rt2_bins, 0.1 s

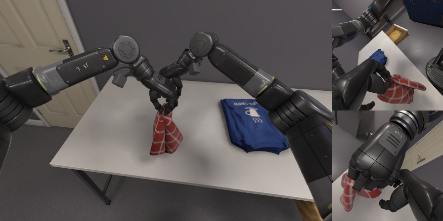R 534 -35 1113, 0 0 -100, 25 97 0, 51, tips 15 13 124, 21 80 126, 4 80 125, -12 81 121, -28 83 109. L 444 -14 1118, 0 0 -100, 21 98 0, 1, tips 15 -40 123, 20 -56 125, 4 -57 125, -12 -52 122, -27 -54 109. Base. Head -3 45. Camera 75 -4 1485, 71 -4 -71, -5 -100 0

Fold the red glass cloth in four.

0 129 127 132 128 128 128 106 128 127 128 128 128 128 128 129 128 128 128 128 128 129 128 128 128 128 128 128 128 255 128 128 128 128 128 128 128 128 128 128 128 128 128 128 128 128 128 128 128 128
